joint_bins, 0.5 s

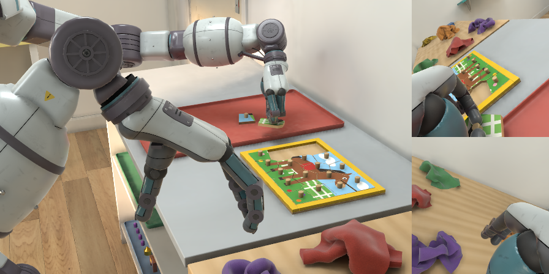R joints 63 54 -8 118 53 -98 27, 681 -397 263, 0 0 -100, 100 0 0, 119, tips 21 -14 152, 30 130 154, 6 130 155. L joints 76 51 -36 69 102 -83 -73, 775 424 50, 0 -12 -99, -22 97 -12, 0, tips 24 -44 132, 27 -71 135, 9 -55 78. Torso joints 410. Base. Camera 787 -1026 654, -13 90 -41, 99 12 -4

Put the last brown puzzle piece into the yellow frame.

128 128 128 128 128 128 128 255 128 128 128 128 128 128 128 128 128 149 102 116 102 126 84 72 0 128 128 128 128 128 128 128 128 128 128 128 128 128
